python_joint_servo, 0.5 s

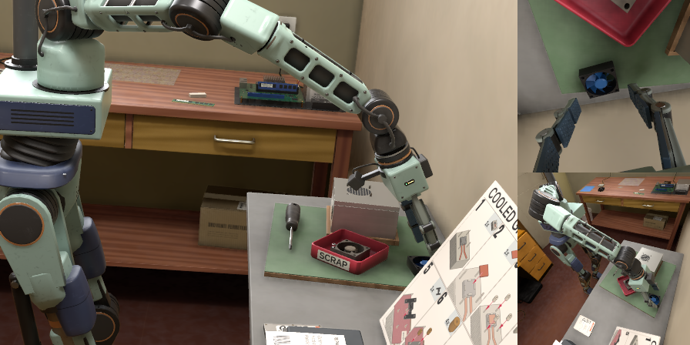R joints 50 75 47 67 -53 32 -5, 718 -268 72, 47 3 -88, -8 100 0, 78. Torso joints 433. Base. Camera 226 -1705 708, 11 94 -34, 99 -8 8
arm.servo_j([0.879, 1.307, 0.825, 1.173, -0.918, 0.557, -0.087])
arm.gripper.move(0.078)
torso.move(0.433)
base.move(0.000, 0.000, 0.000)

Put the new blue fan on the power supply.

arm.servo_j([0.874, 1.358, 0.825, 1.148, -0.954, 0.540, -0.082])
